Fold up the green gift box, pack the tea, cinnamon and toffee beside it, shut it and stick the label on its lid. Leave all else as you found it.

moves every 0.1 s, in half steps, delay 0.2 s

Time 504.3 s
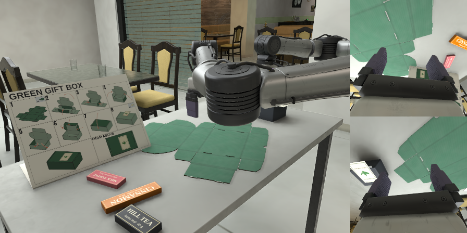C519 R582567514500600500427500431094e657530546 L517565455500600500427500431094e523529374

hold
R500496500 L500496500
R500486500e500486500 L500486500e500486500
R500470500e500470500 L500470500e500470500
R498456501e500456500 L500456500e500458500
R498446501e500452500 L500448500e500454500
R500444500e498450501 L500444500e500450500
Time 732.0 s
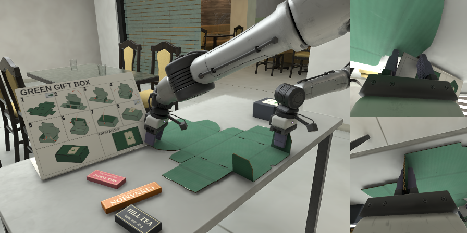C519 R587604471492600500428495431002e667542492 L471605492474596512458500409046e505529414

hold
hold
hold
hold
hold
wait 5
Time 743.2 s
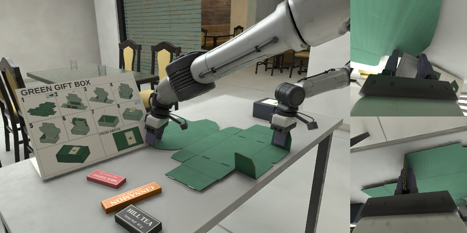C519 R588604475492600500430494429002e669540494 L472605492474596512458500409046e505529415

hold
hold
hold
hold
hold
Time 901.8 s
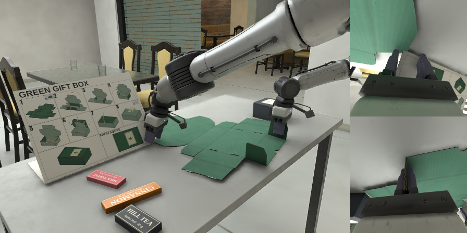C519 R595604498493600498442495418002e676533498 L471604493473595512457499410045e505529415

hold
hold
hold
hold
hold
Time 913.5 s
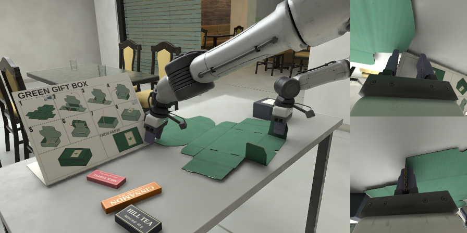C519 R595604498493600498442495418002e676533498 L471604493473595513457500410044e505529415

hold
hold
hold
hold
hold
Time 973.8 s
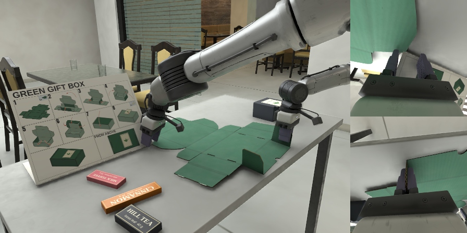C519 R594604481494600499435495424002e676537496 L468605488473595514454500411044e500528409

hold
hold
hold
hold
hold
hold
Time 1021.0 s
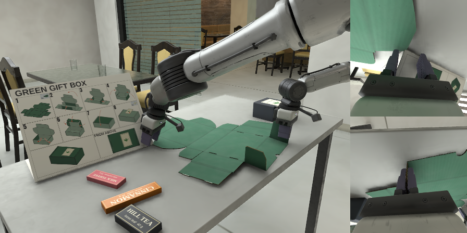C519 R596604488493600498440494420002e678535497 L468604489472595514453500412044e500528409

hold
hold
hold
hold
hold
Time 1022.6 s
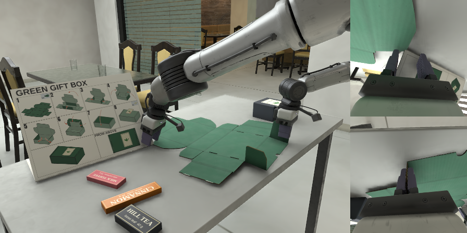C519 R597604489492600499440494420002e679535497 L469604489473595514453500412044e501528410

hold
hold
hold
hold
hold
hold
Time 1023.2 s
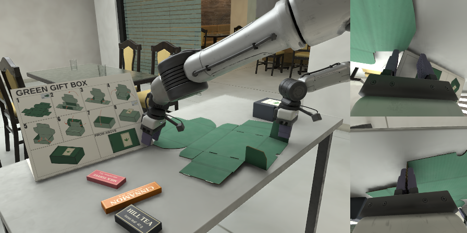C519 R597604489493600499440495420002e679535497 L469604489473595514453500412044e501528410

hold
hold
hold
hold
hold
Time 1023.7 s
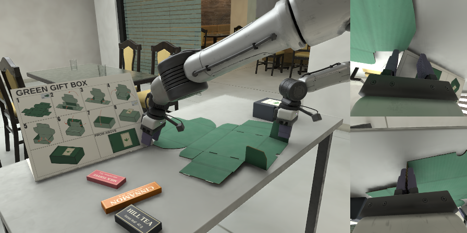C519 R597604489492600499440494420002e679535497 L469604489473595514453500412044e501528410

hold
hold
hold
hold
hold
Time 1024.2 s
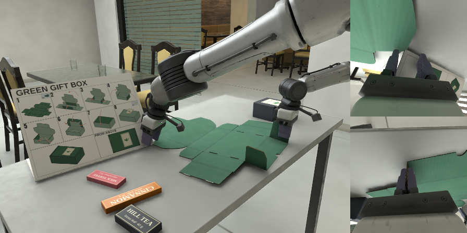C519 R597604489493600499440495420002e679535497 L469604489472595514453500412044e501528409

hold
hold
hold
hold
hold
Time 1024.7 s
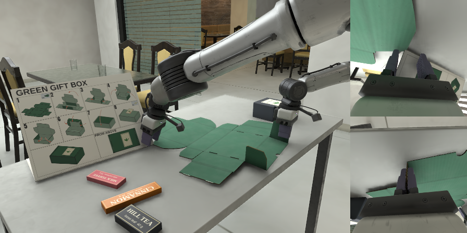C519 R597604489492600499440494420002e679535497 L469604489473595514453500412044e501528410

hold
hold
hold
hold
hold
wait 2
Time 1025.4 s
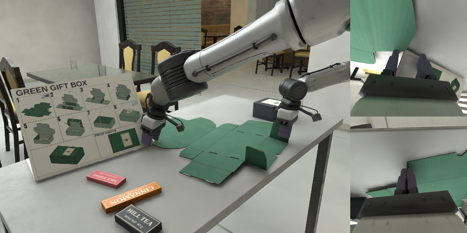C519 R597604489493600499440495420002e679535497 L469604489473595514453500412044e501528410

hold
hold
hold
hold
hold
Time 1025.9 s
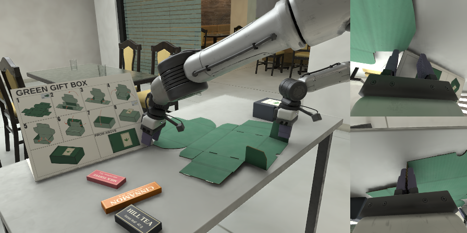C519 R597604489493600499440495420002e679535497 L469604489473595514453500412044e501528410

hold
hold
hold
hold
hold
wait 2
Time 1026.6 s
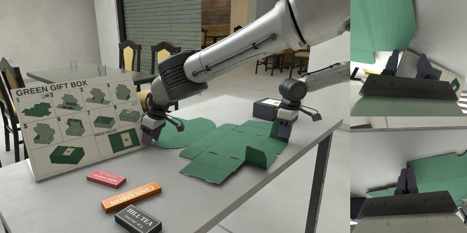C519 R597604489493600499440494420002e679535497 L469604489473595514453500412044e501528410

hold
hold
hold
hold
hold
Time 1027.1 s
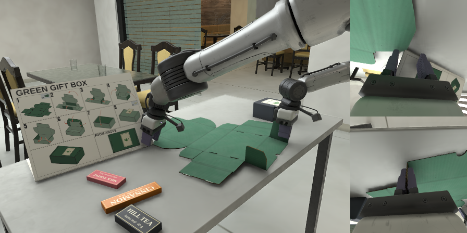C519 R597604489493600499440495420002e679535497 L469604489473595514453500412044e501528409

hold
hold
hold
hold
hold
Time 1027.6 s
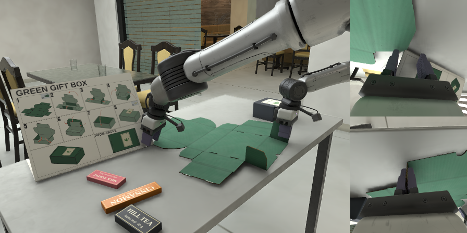C519 R597604489492600499440494420002e679535497 L469604489473595514453500412044e500528409

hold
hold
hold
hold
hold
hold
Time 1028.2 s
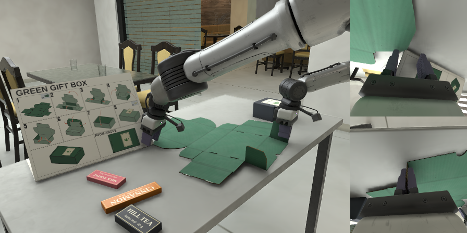C519 R597604489493600499440494420002e679535497 L469604489473595514453500412044e501528409

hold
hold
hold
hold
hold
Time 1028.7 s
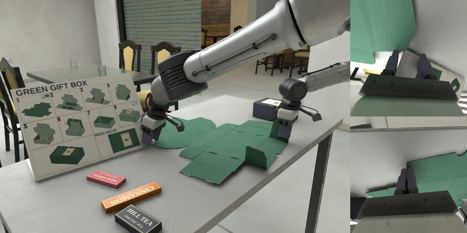C519 R597604489492600499440494420002e679535497 L469604489473595514453500412044e501528409

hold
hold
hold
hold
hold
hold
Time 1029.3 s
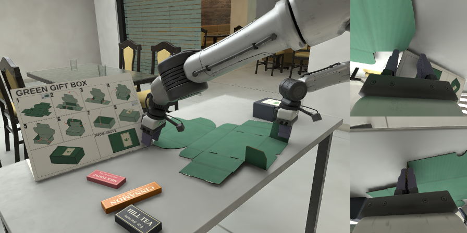C519 R597604489493600499440495420002e679535497 L469604489473595514453500412044e501528410

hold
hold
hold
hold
R544516505
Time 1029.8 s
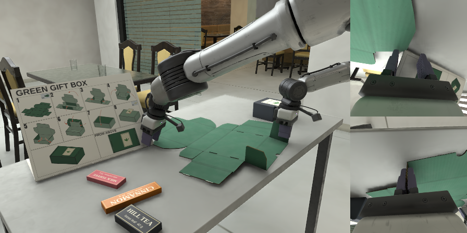C519 R597604489493600499440494420002e679535497 L469604489473595514453500412044e501528410

R544516508
R546516509503508482500
R546516509
R546516509505508484500
R548516508
hold
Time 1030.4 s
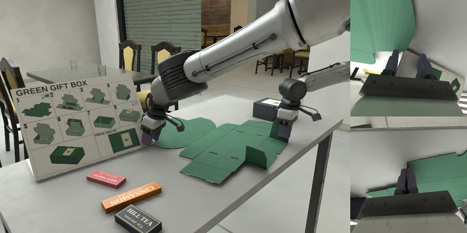C519 R597604489493600498441494420002e679535497 L469604489473595514453500412044e501528410

R547516507503508482500
hold
hold
hold
hold
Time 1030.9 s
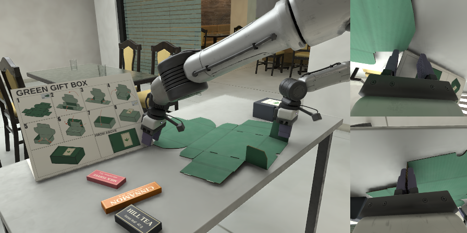C519 R597604490492600499441495419002e679534497 L469604489473595514453500412044e501528410

hold
hold
hold
hold
hold
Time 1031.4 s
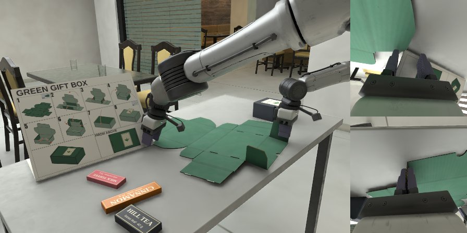C519 R597604490492600499441494419002e679534497 L469604489473595514453500412044e501528410

hold
hold
hold
R504500498500500500500 L504502498500500500500
hold
hold
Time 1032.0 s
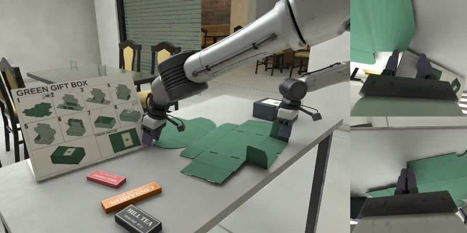C519 R597604490493600499441495419002e679534497 L469604489473595514453500412044e501528410

L496502499
hold
hold
hold
hold
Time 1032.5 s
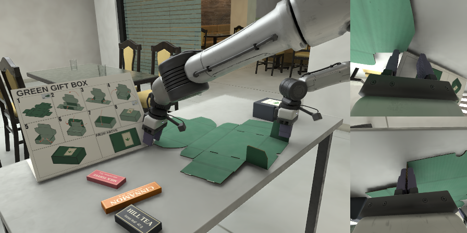C519 R597604490493600498441494419002e679535497 L470604489473595514453499412043e501528410

hold
hold
hold
hold
hold
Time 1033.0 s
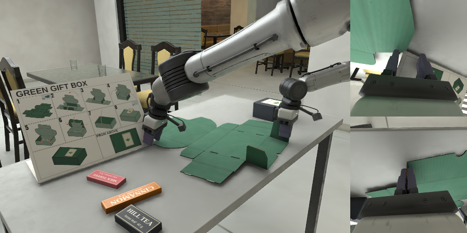C519 R597604490493600498441494419002e679535497 L470604489473595514453500412044e501528410

hold
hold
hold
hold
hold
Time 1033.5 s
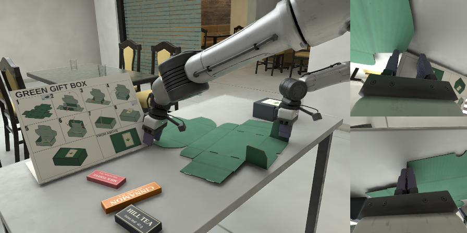C519 R597604490493600498441494419002e679535497 L470604489473595514453500412044e501528410

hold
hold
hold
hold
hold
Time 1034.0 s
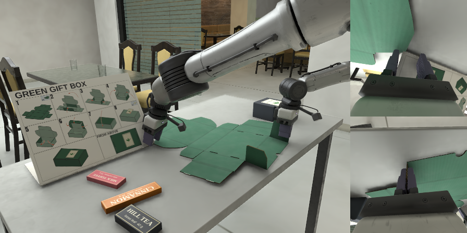C519 R597604490493600498441494419002e679535497 L470604489473595514453500412044e501528410

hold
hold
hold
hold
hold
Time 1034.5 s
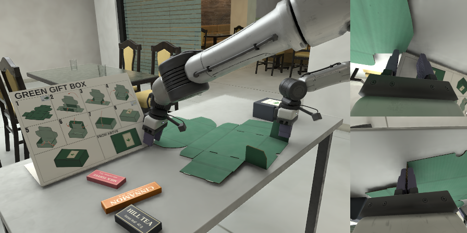C519 R597604490492600498441494420002e679535497 L470604489473595514453500412043e501528410

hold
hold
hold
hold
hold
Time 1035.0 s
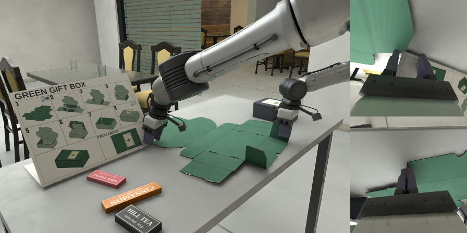C519 R597604490492600498441494420002e679535497 L470604489473595514453500412043e501528410

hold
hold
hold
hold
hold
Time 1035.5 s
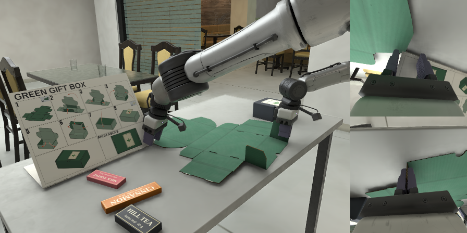C519 R597604490492600498441494420002e679535497 L470604489473595514453500412044e501528410

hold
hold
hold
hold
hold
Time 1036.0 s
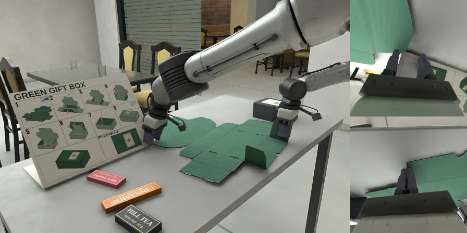C519 R597604490493600498441494420002e679535497 L470604489473595514453500412044e501528410

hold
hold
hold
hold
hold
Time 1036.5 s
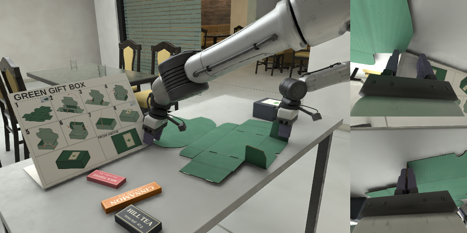C519 R597604490492600498441494420002e679535497 L470604489473595514453500412044e501528410

R507502500
hold
hold
hold
hold
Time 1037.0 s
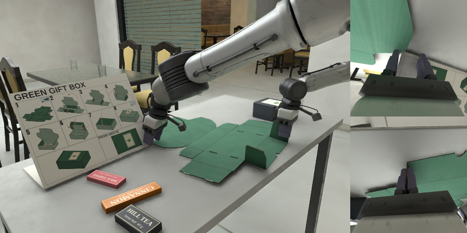C519 R597604490492600498441494420002e679535497 L470604489473595514453500412044e501528410

hold
hold
hold
hold
hold
hold
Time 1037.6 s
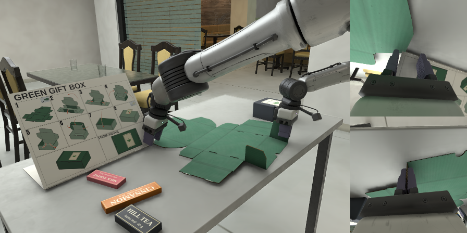C519 R597604490492600498441493420002e679535497 L470604489473595514453500412044e501528409

hold
R507500500501500498500
hold
R507502500
hold
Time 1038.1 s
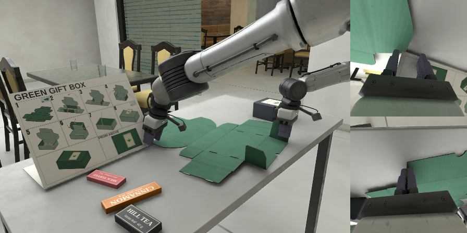C519 R597604490492600498441494420002e679535497 L470604489473595514453500412044e501528410

hold
hold
R509502502 L494506495
R510502500 L490506493
R513504499 L488506493
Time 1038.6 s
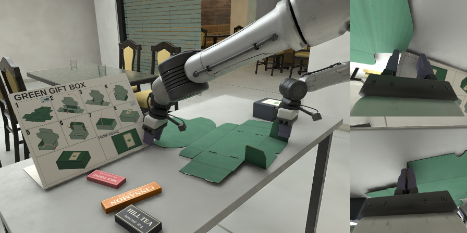C519 R597604490492600498441493420002e679535497 L470604489473595514453500412044e501528410

R514504501 L486506492
R517506500 L484508491
R520506500 L481508489
L479510487
R524508501 L478510486
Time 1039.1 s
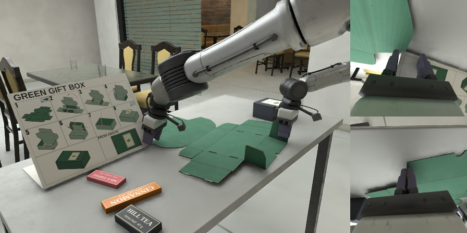C519 R597604490490599498441492419002e680535497 L470604489473595514452500412044e500528409

R527508500 L476510485
R529510501 L476512485
L475512487
hold
hold
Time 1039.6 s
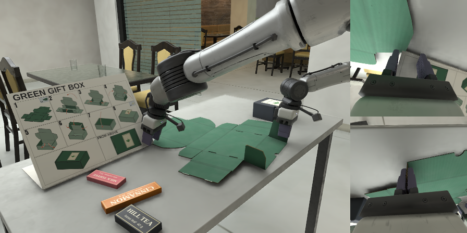C519 R596604490489599497442491419002e680535497 L469604489474595515452500412044e500528409

hold
hold
hold
hold
hold
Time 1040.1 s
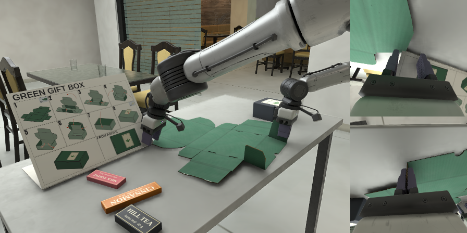C519 R596604490488599497442491419002e680535497 L469604489474595514452500412044e500528409

hold
R532510501
hold
hold
hold
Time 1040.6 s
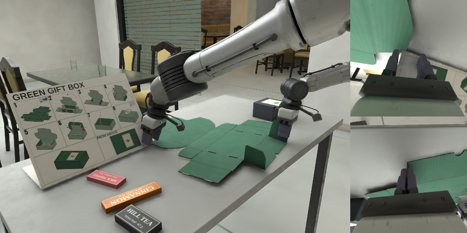C519 R596604489488599497442491419002e681535497 L469604489474595514452500412044e500528409

L478510486
hold
hold
hold
hold
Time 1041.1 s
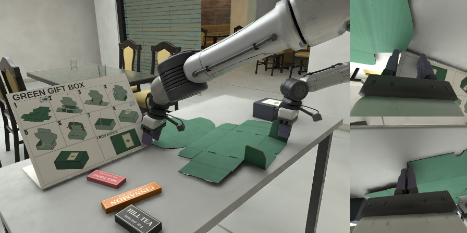C519 R596604489488599497442491419002e680535497 L469604488474595514452500412044e500528409

hold
hold
hold
hold
hold
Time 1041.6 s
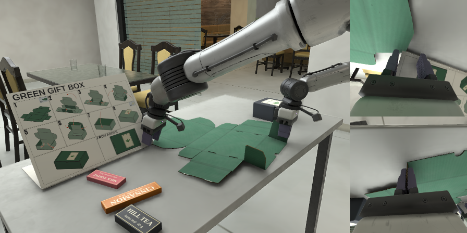C519 R596604489488599497442491419002e680535497 L469604488474595514453499412044e500528409

hold
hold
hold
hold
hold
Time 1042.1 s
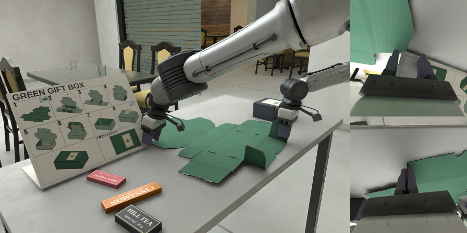C519 R596604489488599497442491419002e680535497 L469604488473595514453499412044e500528409

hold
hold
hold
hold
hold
